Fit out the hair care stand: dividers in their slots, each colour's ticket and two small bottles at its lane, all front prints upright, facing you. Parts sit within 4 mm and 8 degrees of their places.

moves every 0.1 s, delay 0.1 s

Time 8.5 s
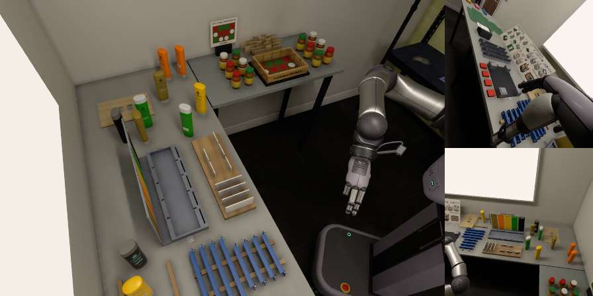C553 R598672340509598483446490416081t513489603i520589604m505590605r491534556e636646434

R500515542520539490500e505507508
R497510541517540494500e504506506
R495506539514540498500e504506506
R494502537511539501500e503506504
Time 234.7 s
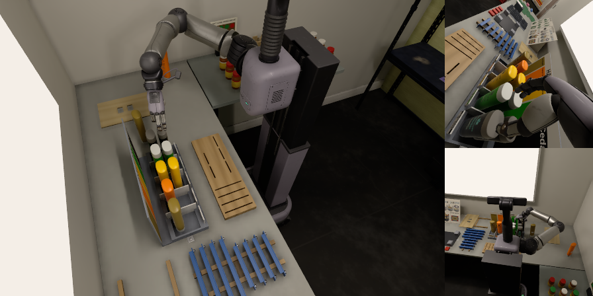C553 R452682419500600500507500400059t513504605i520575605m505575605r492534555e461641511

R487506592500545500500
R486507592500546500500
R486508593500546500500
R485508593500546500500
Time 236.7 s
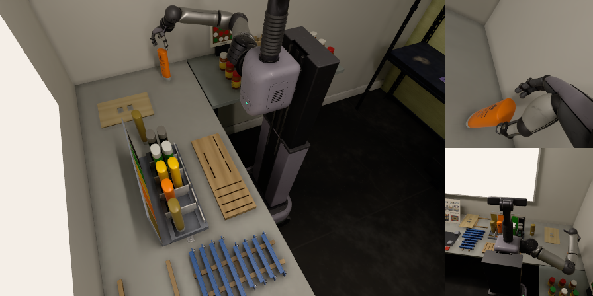C553 R429693549500600499416500555059t513504605i520575605m505575605r492534555e522664551

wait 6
R499500499
hold
hold
hold
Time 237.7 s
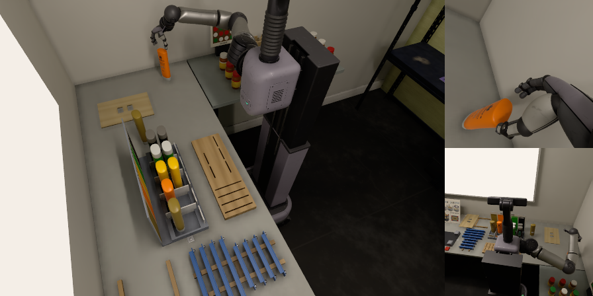C553 R428693551500600500417500557059t513504605i520575605m505575605r492534555e521664551

R500506499501497500500t500498500i500503500m500502500
R501514499501495499500
R501521500i500502500
R501524500
R500524499500498500500
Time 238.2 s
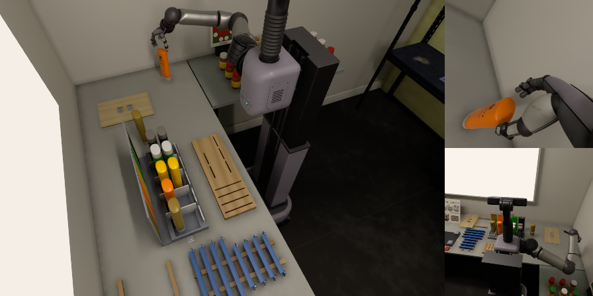C553 R429696551500600500416500554062t513502605i520577605m505577605r492534555e522664551

R500521499
R500515498
hold
hold
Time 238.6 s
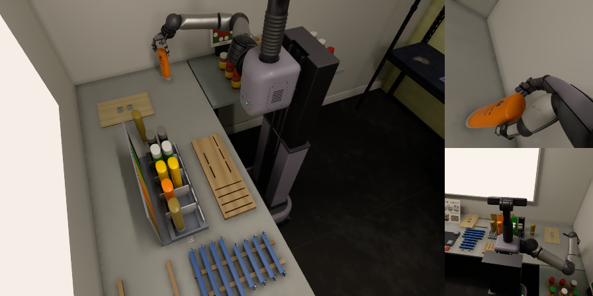C553 R429703551500600500415500552062t513502605i520577605m505577605r492534555e523664551

hold
hold
Rt500504500i500496500m500496500
Rt500505500i500495500m500495500
Ri500495500m500495500
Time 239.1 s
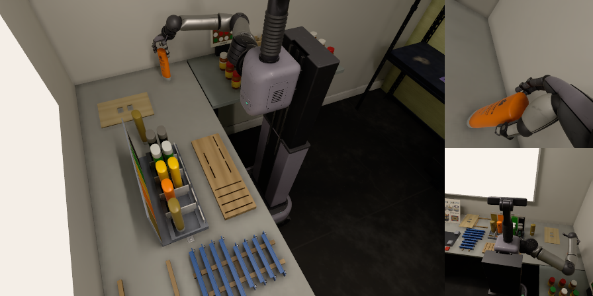C553 R429704551500600500415500552059t513504605i520575605m505575605r492534555e523664551

Rt500504500i500495500m500495500
Rt500504500i500495500m500495500
Rt500504500i500495500m500495500
Rt499499500i500495500m501500500
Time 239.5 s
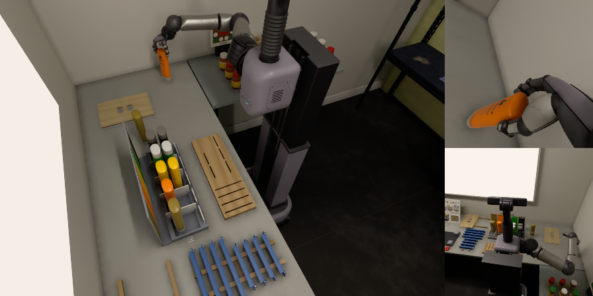C553 R429704551500600500415500552050t513507605i520570605m505570605r492534555e523664551

Rt499501500i500499500m500499500
Rt500512499i499496500m500495499r500500499
Rt502524497i499491499m500489498r500500497
R500498499t502531494i499486498m500486496
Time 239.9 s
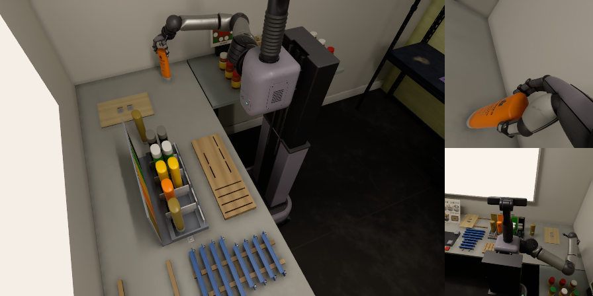C553 R429704551500600500415500552049t513507605i520568605m505569605r492534555e523664551

R500494499t502529494m500485496
R500487499t502529493i498484497m499483496r500500498
R501477496500499500500r500500498
R502468490500497500500r500500498
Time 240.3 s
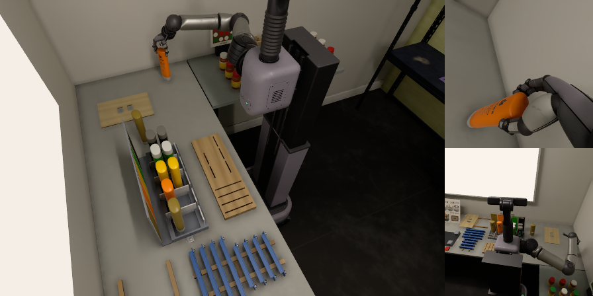C553 R429703551500600500415500552045t513510605i521566605m505568605r492534552e523664551

R504460480500493500500t502529493r500500498
R507456469500489500500
R510455456500483500500r500500498
R513456443500479500500
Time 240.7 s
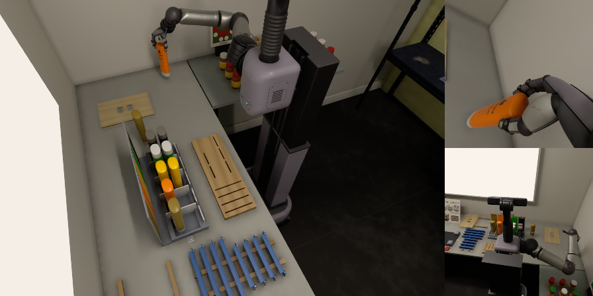C553 R430691545500600500411500546044t513510605i520566605m504568605r492534550e523664551

R515460430500473500500
R518466420500470500500t501529493r500501499
R519470414500467500500
R520473411500466500500
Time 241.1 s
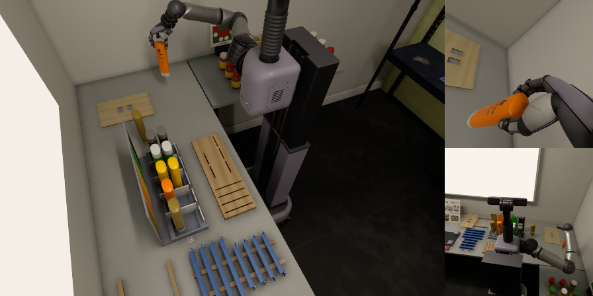C553 R434680528500600500403500524044t513510605i520566605m504568605r492534548e521663551

R521474410500465500500
R521475409500465500500r499501499
R521475409500464499500
R521474408500464499500
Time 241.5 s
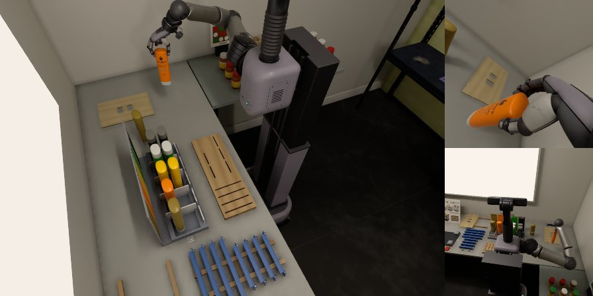C553 R440672501499600501401499488044t513510605i520566605m504568605r492535548e513661550

R521474408500464499500
R521474408499465500500
R521474408499465500500
R521475408499465500500
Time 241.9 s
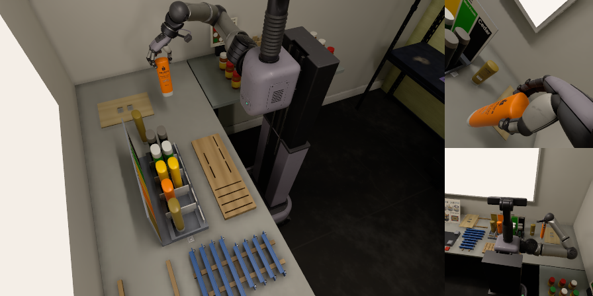C553 R447664470499600501414500448044t513510605i520566605m504568605r491536547e492650543

R521475408499465500500
R521475408500465500500
R521474408500465499500
R522474407499465499500e453465431
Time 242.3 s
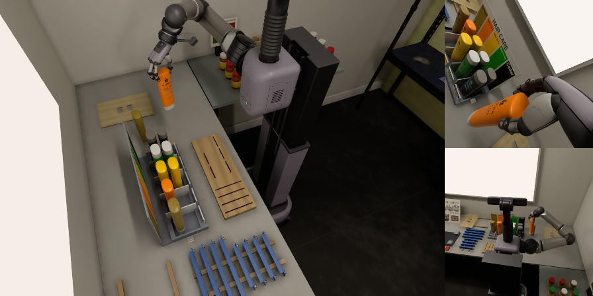C553 R453657446499600501435500424044t513510605i520566605m504568605r491536547e478641533

R522474407499465499500e458470425
R522474407499465500500e464475420
R521475408499465500500e472478415
R522474408499465500500e479483410
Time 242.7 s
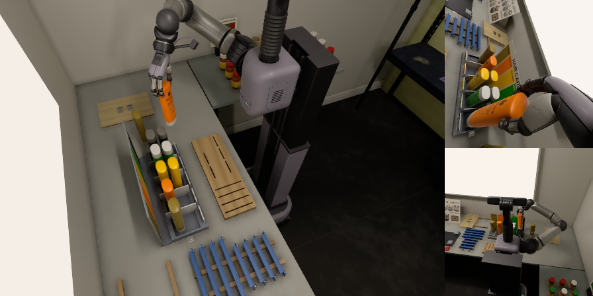C553 R459650419500600501467501405044t513510605i520566605m504568605r491536547e465630511

R522476409499465500500
R522477410499466500500t500529493m501484495
R521485416499468500500
R519495424499471500500e509503417
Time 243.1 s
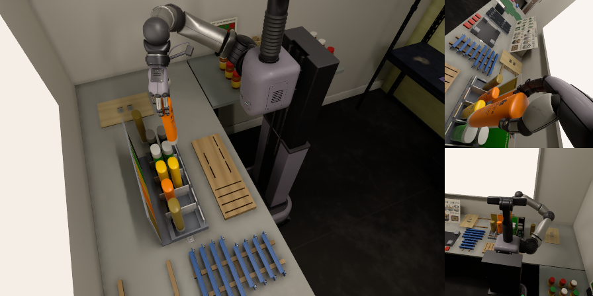C553 R465642391500600501504501400044t513510605i520566605m504568605r491536547e460625483

R517511436499475500500e510511431
R513526449499480500500e507520447
R509546464499486500500e500527467
R506562476499491500500e494533484
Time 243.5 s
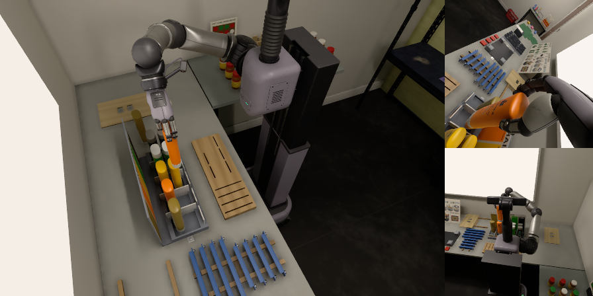C553 R470643370500600500532500405044t512510604i520565605m505568605r491536547e463627460

R504576487e489537498
R503584495e487540505
R502585499e488539507
R502581501e490540508
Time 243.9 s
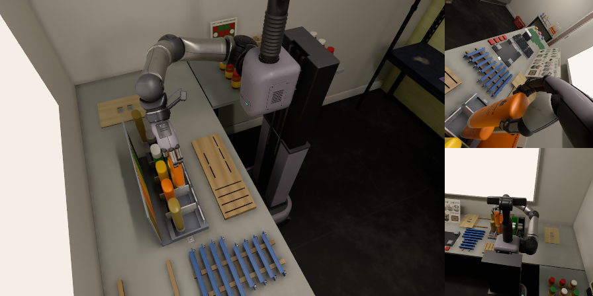C553 R472665363500600500539500408044t512510604i520565605m505568605r491536547e460637456

R502571501
R502559501t503529493m500484496
R502543500
R502530500
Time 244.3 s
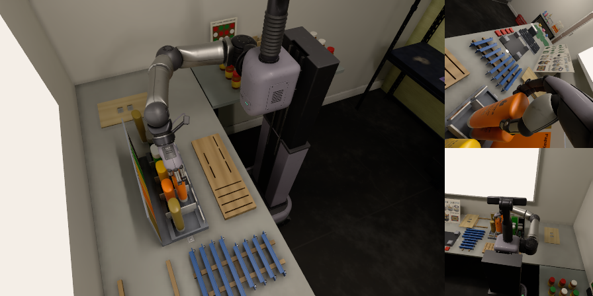C553 R472688364500600500539500408044t512510604i520565605m505568605r491536547e458649458

R502517500
hold
hold
hold
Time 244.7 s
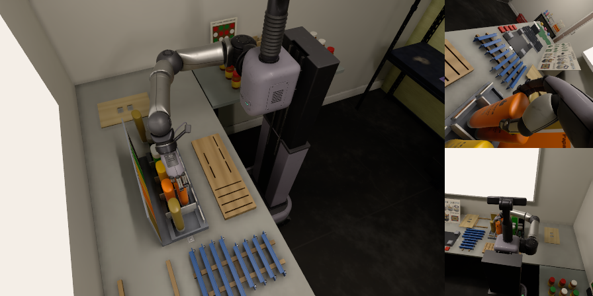C553 R472696363500600500540500408044t512510604i520565605m505568605r491536547e457652458

hold
hold
hold
R502498501
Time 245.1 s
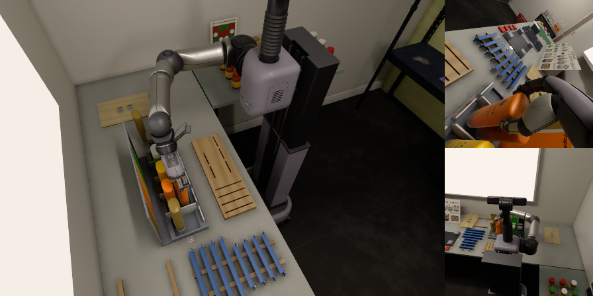C553 R472696363500600500540500408044t512510604i520565605m505568605r491536547e457652458

hold
hold
hold
hold
R501502501500499501500t504529493
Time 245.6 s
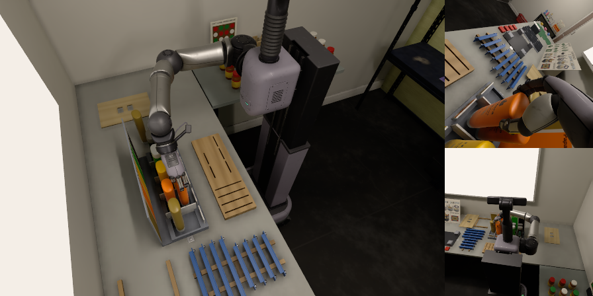C553 R472696364500600500540500408044t512510604i520565605m505568605r491536547e457652458

R500505501
R500508501
R500509501500499500500
R500509501
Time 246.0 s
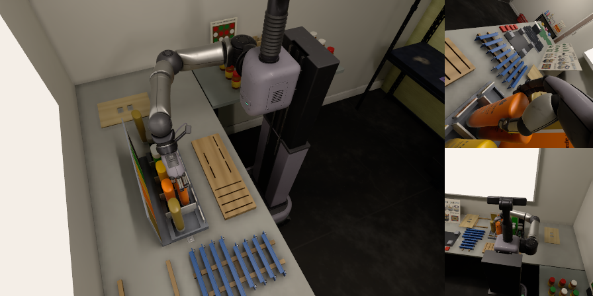C553 R472697364499600500540500408044t514510605i520566605m505568605r491536547e457652458

R499509501500499500500
R500509500500499500500
R500508500t500530493
R501505500
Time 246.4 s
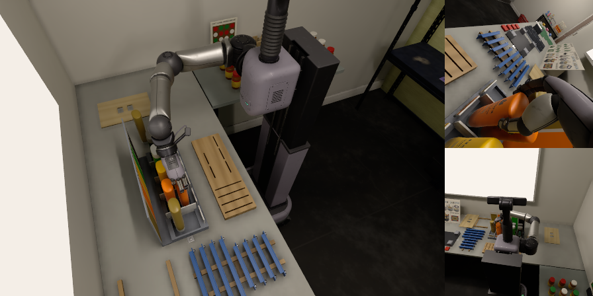C553 R471701364499600500541500409044t514510605i520566605m505568605r491536547e457654458

hold
hold
R501500500t501523496i498489498m500488497
Rt500508499i499496499m500496499
Rt500499500i500501500m500501500
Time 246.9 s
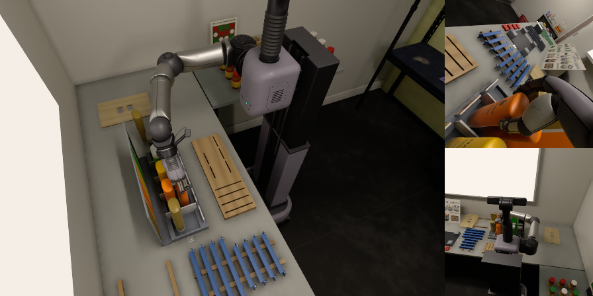C553 R471702364500600499542500409045t513509605i520566605m505568605r491536547e457655458

R501500500t500498500i500502500m500502500
Rt500498500i500503500m500503500
Rt500497500i500504500m500504500
Rt500494500i500508500m500507500r500499504
Rt500496500i500506500m500504500
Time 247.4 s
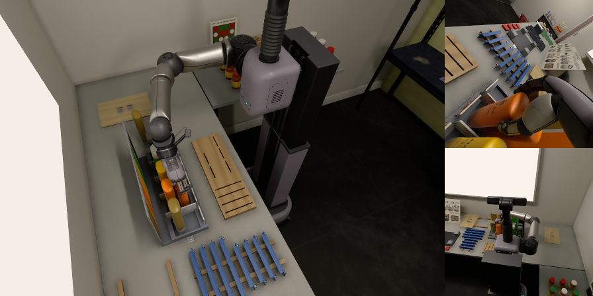C553 R471702364500600500542500409052t513506605i520569605m505572605r491536547e457655458

Rt500499500i500503500m500501500r500499504
Rr501499504
R501498500r501499504
R501492500e499499500
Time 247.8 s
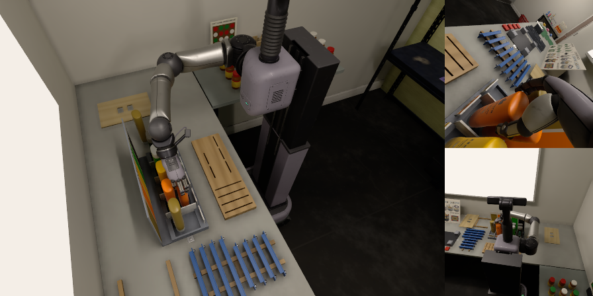C553 R471702364500600500542500409060t513503605i520575605m505575605r491535552e457655458

R501484500t500501500r500500502e500495499
R502469500e500489501
R504456501500502500500e500480503
R511449504500508501500e500470507
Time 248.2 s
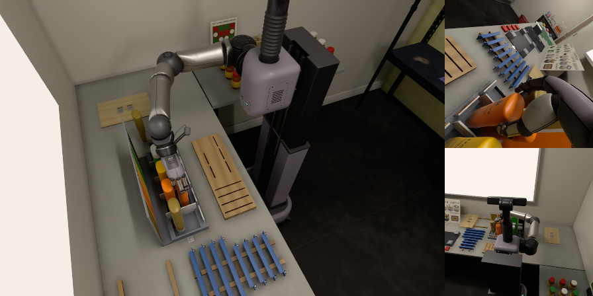C553 R471698364500600500542500409059t513503605i520575605m505575605r492534555e457653458

R519451508500516501500
R528463514500526502500
R533477520500535502500e504453520
R527491527500542502500e506455521
